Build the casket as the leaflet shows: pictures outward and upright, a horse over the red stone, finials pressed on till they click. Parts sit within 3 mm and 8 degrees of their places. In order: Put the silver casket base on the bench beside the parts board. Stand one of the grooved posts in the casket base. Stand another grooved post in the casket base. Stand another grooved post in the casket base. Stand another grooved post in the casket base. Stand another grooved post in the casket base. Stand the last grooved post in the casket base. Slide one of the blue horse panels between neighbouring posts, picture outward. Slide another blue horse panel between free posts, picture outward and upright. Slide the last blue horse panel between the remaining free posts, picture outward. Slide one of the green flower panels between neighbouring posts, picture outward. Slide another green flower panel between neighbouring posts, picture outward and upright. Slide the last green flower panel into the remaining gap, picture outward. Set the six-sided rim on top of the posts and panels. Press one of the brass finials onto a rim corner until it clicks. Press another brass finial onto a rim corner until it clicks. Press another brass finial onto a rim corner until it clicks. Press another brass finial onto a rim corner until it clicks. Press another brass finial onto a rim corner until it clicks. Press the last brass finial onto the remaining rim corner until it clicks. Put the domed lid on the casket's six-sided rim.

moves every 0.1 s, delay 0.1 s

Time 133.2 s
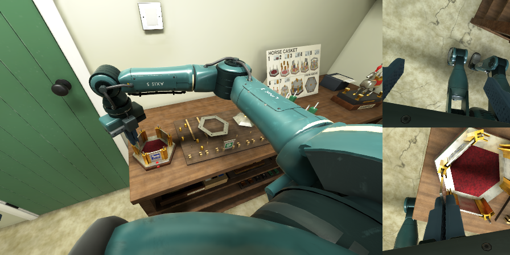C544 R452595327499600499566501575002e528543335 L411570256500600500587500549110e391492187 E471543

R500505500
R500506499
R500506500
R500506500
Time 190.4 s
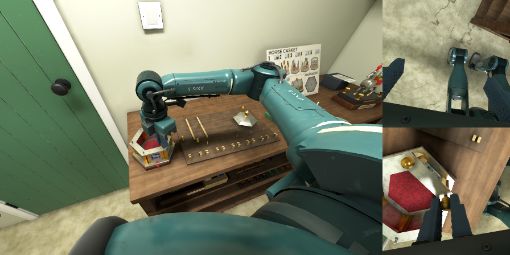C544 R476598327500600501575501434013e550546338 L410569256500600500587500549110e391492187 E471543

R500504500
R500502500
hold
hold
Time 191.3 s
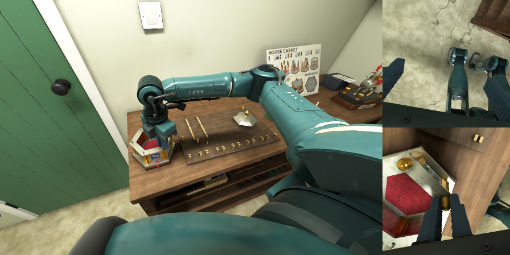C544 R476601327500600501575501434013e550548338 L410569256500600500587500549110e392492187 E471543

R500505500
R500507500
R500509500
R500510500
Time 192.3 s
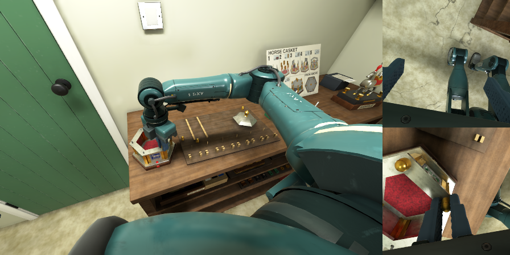C544 R476602327500600501575501434012e550548338 L410569256500600500587500549110e391492187 E471543

R500497500
R500496500
hold
hold
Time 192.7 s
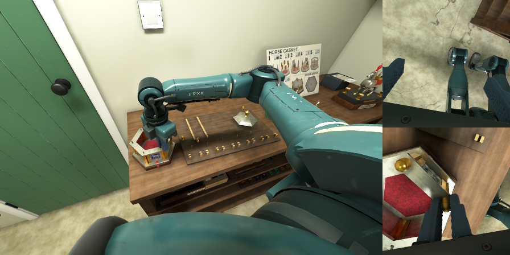C544 R476602326500600501575501434012e551548338 L411569256500600500587500549110e392492186 E471543

R500500500
hold
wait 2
R500500500500500500514
hold
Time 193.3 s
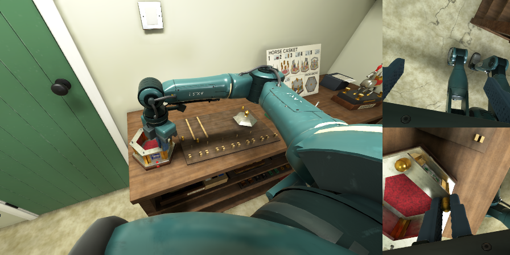C544 R476602327500600501575501434013e550548338 L410569256500600500587500549110e392492187 E471543

hold
hold
R500496500
R500486500
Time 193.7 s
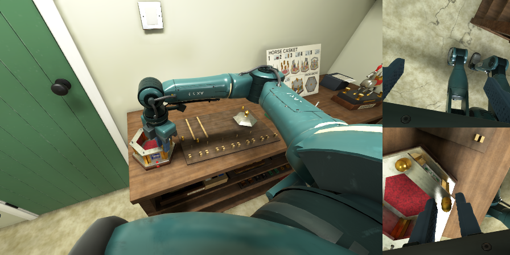C544 R476601327500600501575501434026e550548338 L410569256500600500587500549110e392492187 E471543

R502477501500497500500
R507474505500490500500
R514478510500481500500
R519490514500474500500
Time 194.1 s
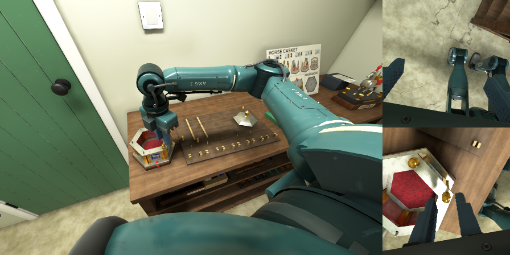C544 R479592329499600501584501446026e554544338 L411569256500600500587500549110e392492187 E471543

R523500516499469500500
R524506517499467500500
R524509517500467500500
R524511517500467499500
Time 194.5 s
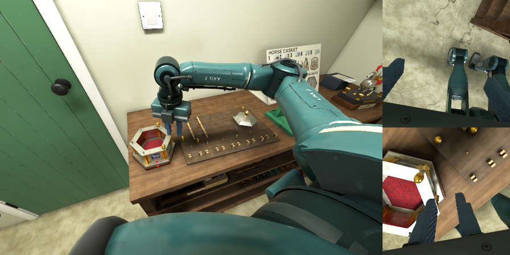C544 R488593336499600500599501488026e564545336 L410569256500600500587500549110e391492187 E471543

R523512517500467499500
R523514517500467500500
R524515517500467500500
R524517517500467500500
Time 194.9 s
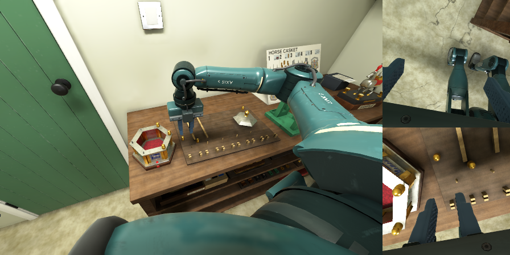C544 R498599343500600500593500536026e573547334 L410569256500600500587500549110e391492187 E471543

R522520516500469500500
R519522513500473500500
R514522510500479500500
R509520506500487500500e504501498
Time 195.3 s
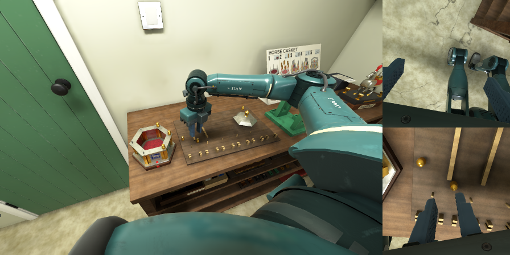C544 R506608348499600500573501569026e580550331 L410569256500600500587500549110e391492187 E471543

R504515503e502501499
R502507501501498500500
hold
R500500500
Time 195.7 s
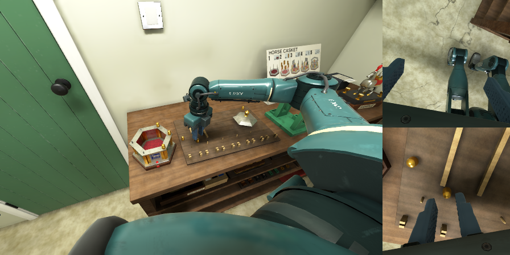C544 R507612349500600500569500573026e580550330 L410569256500600500587500549110e391492187 E471543

hold
R499502500
R500506500
R500510501499501499500
R500512501
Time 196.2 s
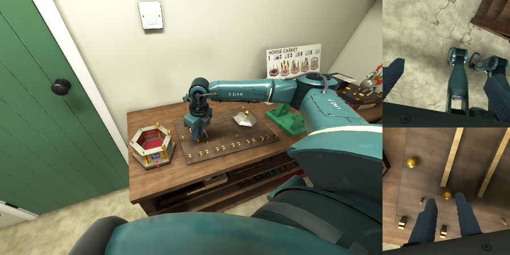C544 R507613349500600500569500572026e580551331 L410569256500600500587500549110e392492187 E471543

R500513500
R500514500
R500511500
R500506500
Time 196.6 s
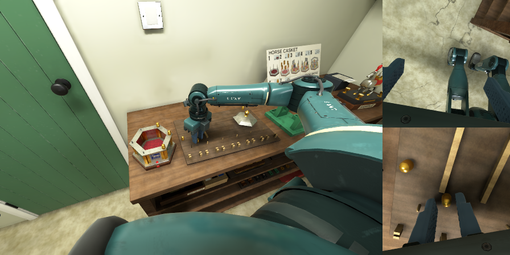C544 R507619349500600500570500572026e579553331 L410569256500600500587500549110e392492187 E471543

hold
hold
R500500500500500500474
hold
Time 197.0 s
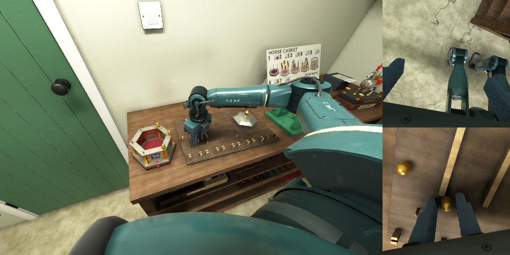C544 R507620349500600500570500572018e579553331 L410569256500600500587500549110e392492187 E471543

hold
hold
hold
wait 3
R500491500
